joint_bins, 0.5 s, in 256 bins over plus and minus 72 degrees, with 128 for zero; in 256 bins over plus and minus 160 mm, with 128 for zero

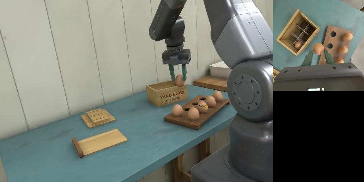R joints 16 39 89 -12 45 53, 537 -233 141, 9 -17 -98, -88 -48 0, 40. Torso joints 515. Base. Camera -143 460 405, 79 -53 -30, -59 -80 -11

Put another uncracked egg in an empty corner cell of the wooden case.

133 149 87 132 147 118 87 128 128 128 128
